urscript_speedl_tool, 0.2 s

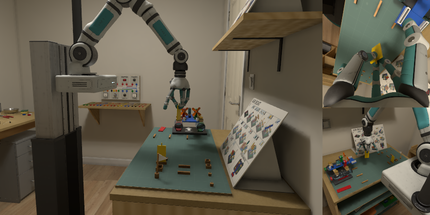R 95 176 1199, -1 100 -2, 85 0 -53, 3, tips 0 -8 146, 89 -29 145, 6 8 146, -6 8 146, -92 -30 144. Base. Camera 1245, 0 15 99, 100 -1 0

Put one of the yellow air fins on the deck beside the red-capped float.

speedl(in_tool([0.277, -0.051, -0.005, -0.04, 0.02, -1.15]), a=5)
rq_move(255)
set_thumb([0.000, 0.000, 0.000])
set_index([0.000, 0.000, 0.000])
set_middle([0.000, 0.000, 0.000])
set_ring([0.000, 0.000, 0.000])
set_little([0.009, 0.006, 0.001])
set_base([0.000, 0.000, 0.00])
